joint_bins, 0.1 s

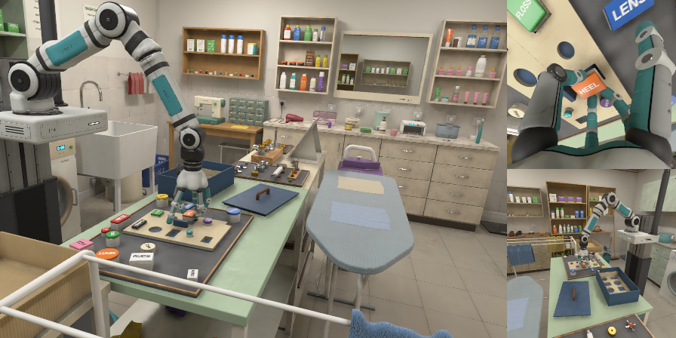R joints -7 51 98 0 31 6, 599 70 54, 0 0 -100, 100 3 0, 34, tips 0 -26 146, 92 -30 144, 14 21 146, -13 20 146, -93 -30 144. Torso joints 835. Base. Camera 1086 -906 519, -27 92 -27, 95 30 7

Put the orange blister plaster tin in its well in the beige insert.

128 128 128 128 128 128 31 128 128 128 128 128 128 128 128 128 127 128 128 129 128 128 128 128 128 128
